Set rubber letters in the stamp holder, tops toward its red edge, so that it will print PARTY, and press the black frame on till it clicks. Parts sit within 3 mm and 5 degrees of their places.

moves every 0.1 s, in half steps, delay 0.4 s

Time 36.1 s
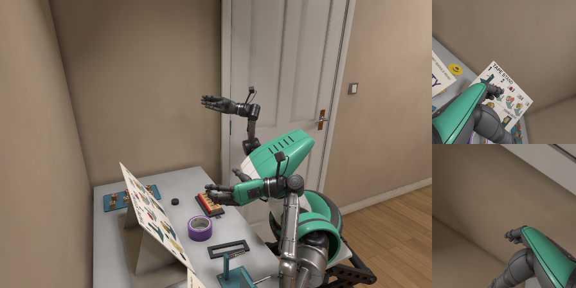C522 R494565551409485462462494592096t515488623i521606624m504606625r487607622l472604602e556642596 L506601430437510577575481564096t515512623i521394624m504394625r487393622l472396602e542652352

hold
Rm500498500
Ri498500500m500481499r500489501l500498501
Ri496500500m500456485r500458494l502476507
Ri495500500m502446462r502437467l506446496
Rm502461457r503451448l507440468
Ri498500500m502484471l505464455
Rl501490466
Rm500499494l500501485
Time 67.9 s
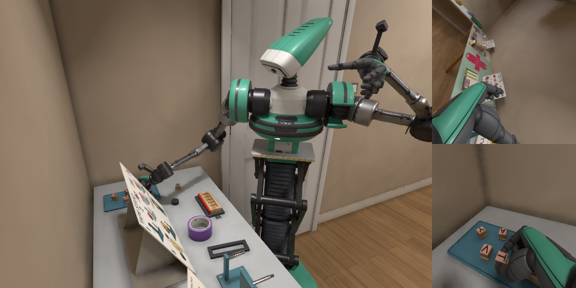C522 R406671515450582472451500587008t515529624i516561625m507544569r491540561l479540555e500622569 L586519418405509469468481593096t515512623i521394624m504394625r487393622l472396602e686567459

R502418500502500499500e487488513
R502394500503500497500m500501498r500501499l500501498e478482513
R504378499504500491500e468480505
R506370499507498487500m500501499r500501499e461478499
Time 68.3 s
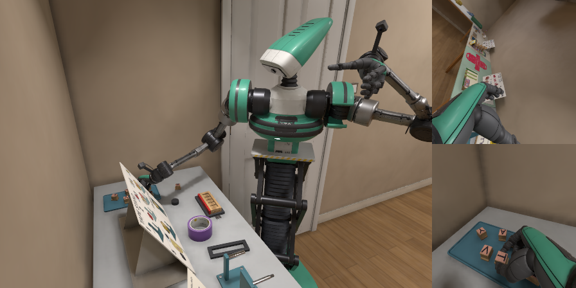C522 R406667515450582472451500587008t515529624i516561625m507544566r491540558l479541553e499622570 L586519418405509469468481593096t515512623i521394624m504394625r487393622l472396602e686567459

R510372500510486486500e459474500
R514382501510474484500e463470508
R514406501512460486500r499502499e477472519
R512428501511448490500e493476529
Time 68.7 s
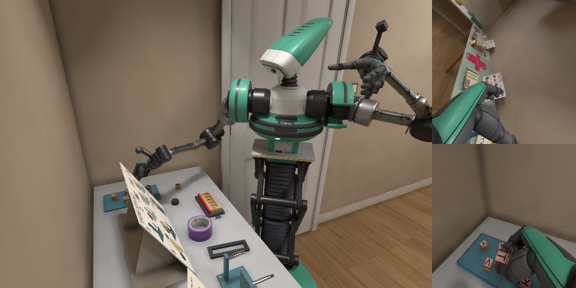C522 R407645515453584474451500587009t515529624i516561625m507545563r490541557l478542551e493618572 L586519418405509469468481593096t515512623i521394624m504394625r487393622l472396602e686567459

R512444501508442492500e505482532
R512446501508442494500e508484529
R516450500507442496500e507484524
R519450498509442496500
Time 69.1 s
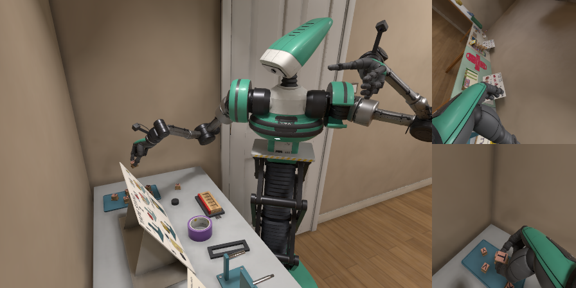C522 R411623515468591472433500574009t515529624i516561625m507545563r490543556l478542551e489612576 L586520418405509469468481593096t515512623i521394624m504394625r487393622l472396602e686567459

R521454497509442496500
R524454495509442498500
R528458496508442500500
R532460495508442500500
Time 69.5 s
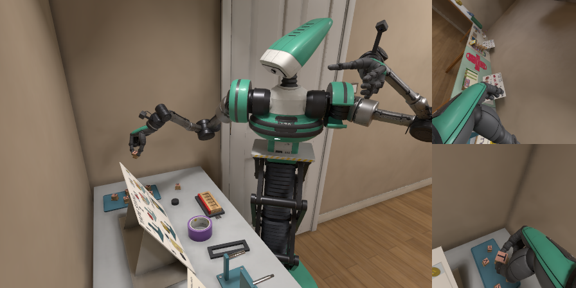C522 R415612515486594467408500540009t515529624i516561625m507545563r489543555l478542550e490609581 L586519418405509469468481593096t515512623i521394624m504394625r487393622l472396602e686567459

R534464494508442500500e494486507
R537466492508442502500e492486506
R541470491506442501500t503517495
R546476490504442501500
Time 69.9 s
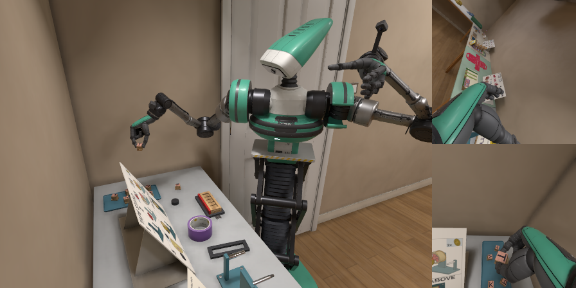C522 R421603515501596471400500498009t515529624i516561625m507545563r489543555l478542550e489607582 L586519418405509469468481593096t515512623i521394624m504394625r487393622l472396602e686567459

R546480488504442501500
R546486487503442503500
R548492487502442500500
R550496487500442500500
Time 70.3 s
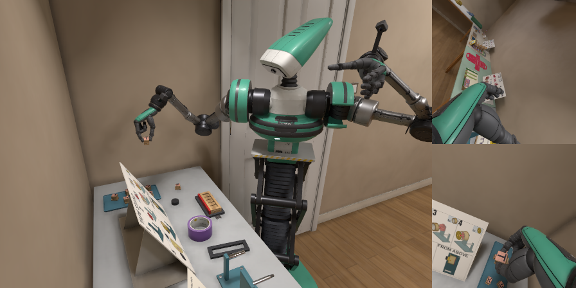C522 R429596513511597479410500457009t515529624i516561625m507545563r489543555l478542550e487604583 L586520418405509469468481593096t515512623i521394624m504394625r487393622l472396602e686567459

R551502486500442498500
R549506485500442498500e494486507
R549508485500442498500e494476517
R549512485499442498500e492482508
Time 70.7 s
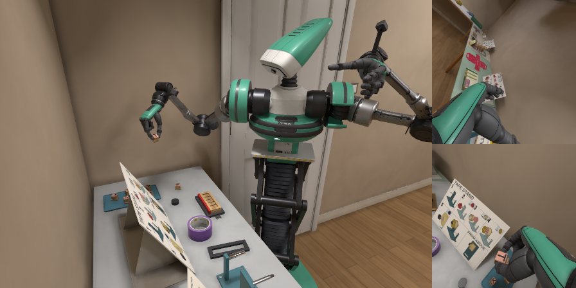C522 R440593511517598486436500423009t516529624i516561625m507545563r489543555l478542550e486605582 L586519418405509469468481593096t515512623i521394624m504394625r487393622l472396602e686567459

R547516485499442496500
R545520484499442494500e484484498
R545522482501442494500e482472506
R547526483502444492500e480476499
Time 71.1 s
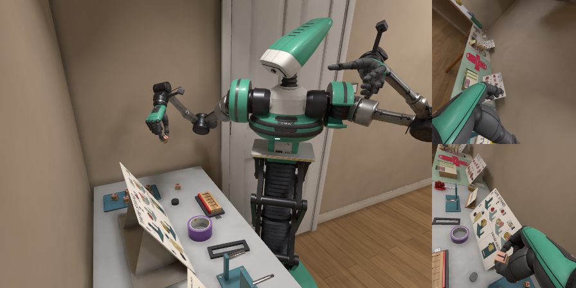C522 R451594508521598495474501404009t516529624i516561625m507545563r489543555l478542550e485601583 L586519418405509469468481593096t515512623i521394624m504394625r487393622l472396602e686567459

R556536481502446490500
R565552479503452486500
R573572472507470481500
R577590471510488478500
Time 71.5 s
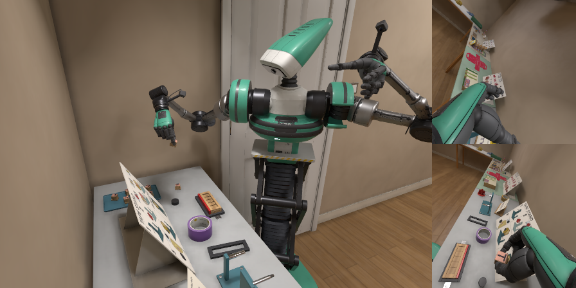C522 R461599505525597505516501401009t516529624i516561625m507545563r489543555l478542550e481597583 L586519418405509469468481593096t515512623i521394624m504394625r487393622l472396602e686567459

R572604474510500478500
R563612476510502478500
R550620479509502480500
R539624483508502483500
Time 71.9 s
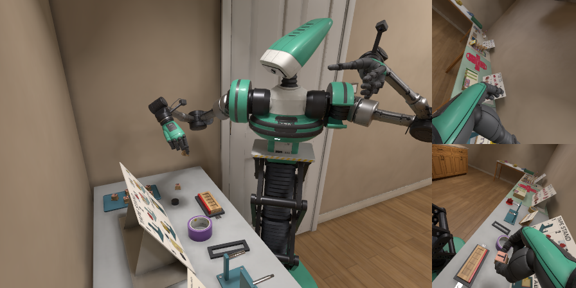C522 R475611500533593517544501410009t516529624i516561625m507545563r489543555l478542550e481598582 L586519418405509469468481593096t515512623i521394624m504394625r487393622l472396602e686567459

R526618488505502487500
R516606494504502493500
R507586498501504496500
R504562499
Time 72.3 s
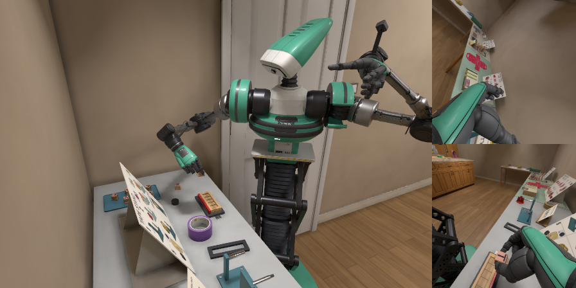C522 R489635496547585524545500411009t516529624i516561625m507545563r489543555l478542550e484603581 L586519418405509469468481593096t515512623i521394624m504394625r487393622l472396602e686567459

R502532499
R500512500
hold
hold
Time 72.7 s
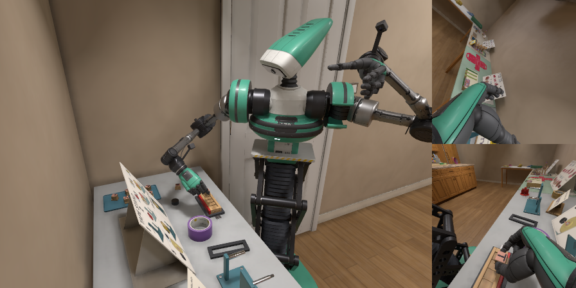C522 R492656495552581525544500410009t516529624i516561625m507545563r489543555l478542550e486607579 L586519418405509469468481593096t515512623i521394624m504394625r487393622l472396602e686567459

hold
R500498500
R500496500
R498496500
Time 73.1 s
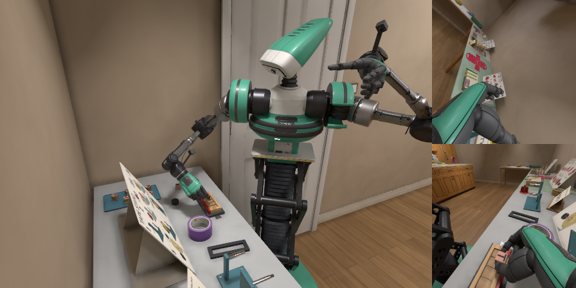C522 R492659495552582525543500410009t516529624i516561625m507545563r489543555l478542550e486607579 L586519418405509469468481593096t515512623i521394624m504394625r487393622l472396602e686567459

hold
hold
hold
R502500500
R508502502502500500500
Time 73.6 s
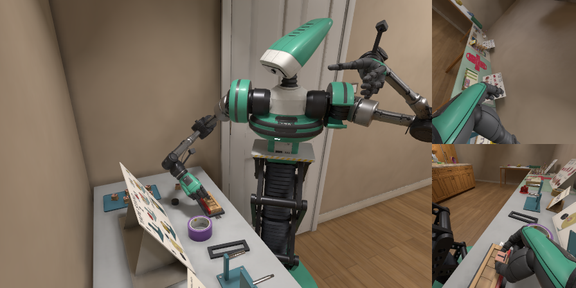C522 R492658495552582525543500410009t516529624i516561625m507545563r489543555l478542550e486607579 L586519418405509469468481593096t515512623i521394624m504394625r487393622l472396602e686567459

R510504502
R509504504
R511504505
R511504505500498500500
R510504502
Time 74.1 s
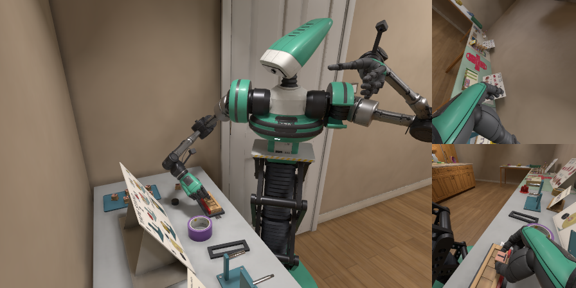C522 R493659495552582526543501410009t516529624i516561625m507545563r489543555l478542550e486607579 L586519418405509469468481593096t515512623i521394624m504394625r487393622l472396602e686567459

R510504502502500500500
R510506502
R507508504
R505510503
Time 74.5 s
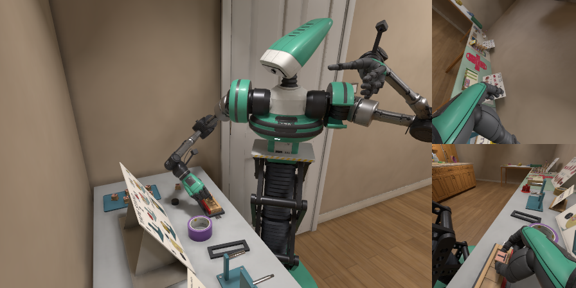C522 R495660496552582526544501410009t516529624i516561625m507545563r489543555l478542550e487607580 L586519418405509469468481593096t515512623i521394624m504394625r487393622l472396602e686567459

R505510503
R506510501
R506510501
R502510500
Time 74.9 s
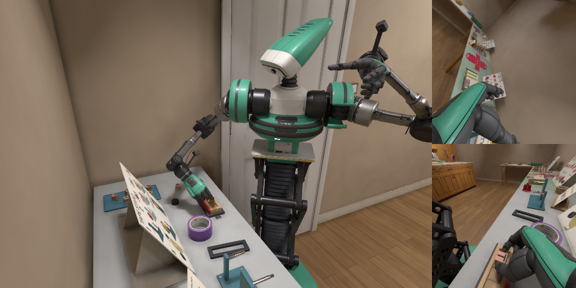C522 R497661496552581527544502410009t516529624i516561625m507545563r489543555l478542550e488608580 L586519418405509469468481593096t515512623i521394624m504394625r487393622l472396602e686567459

R500510500
R500510500
R500510500
R500510500
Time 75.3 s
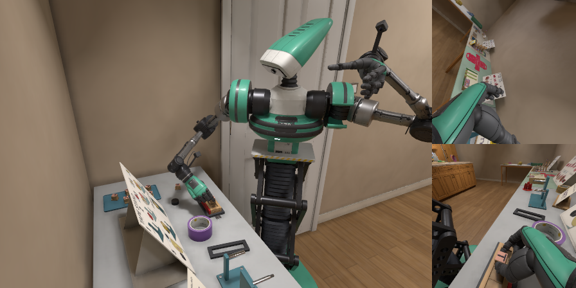C522 R498664497552581526544502410009t516529624i516561625m507545563r489543555l478542550e489608580 L586519418405509469468481593096t515512623i521394624m504394625r487393622l472396602e686567459

R500508500
hold
R500500500t502518494i502485495
hold
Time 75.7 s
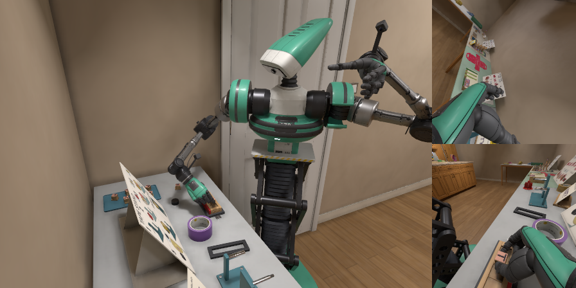C522 R498666497552581527544502410009t516529624i516561625m507545563r489543555l478542550e489609580 L586519418405509469468481593096t515512623i521394624m504394625r487393622l472396602e686567459

R500500500
hold
hold
hold
Rt501513496i502488496
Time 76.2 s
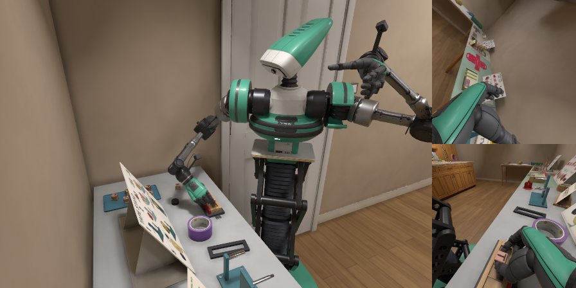C522 R498666497552581526544501410009t516530624i516561625m507545563r489543555l478542550e489609580 L586519418405509469468481593096t515512623i521394624m504394625r487393622l472396602e686567459

Rt500504499i500496499
Rt500499500i500501500
Rt500499500i500501500
Rt500499500i500502500
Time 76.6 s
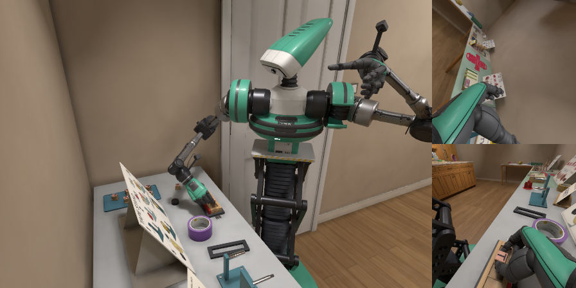C522 R498666497552582526544501410009t516530624i516561626m507545563r489543555l478542550e489609580 L586519418405509469468481593096t515512623i521394624m504394625r487393622l472396602e686567459

Rt500498500i500502500
Rt500495500i500507500m500500502r500499501l500499501
Rt499493500i499508500m500501504l501497503
Rt499496500m500498507r500498506l500499504
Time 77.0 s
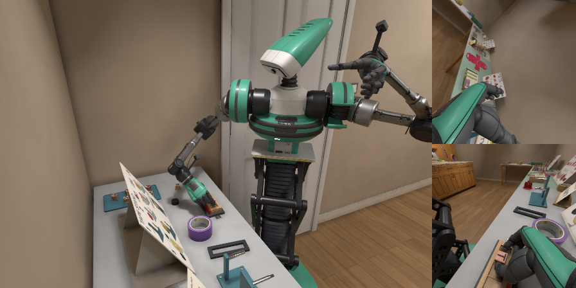C522 R498666497552582526544502410012t516527624i516564626m507545563r489543555l478542550e489609580 L586519418405509469468481593096t515512623i521394624m504394625r487393622l472396602e686567459

Rm499498507r500499504l501498504
Rm499499506r500499507l501499505
Rm500499503l501499504
R500496500m500500502r500499504
R500474500r500500502l500500502
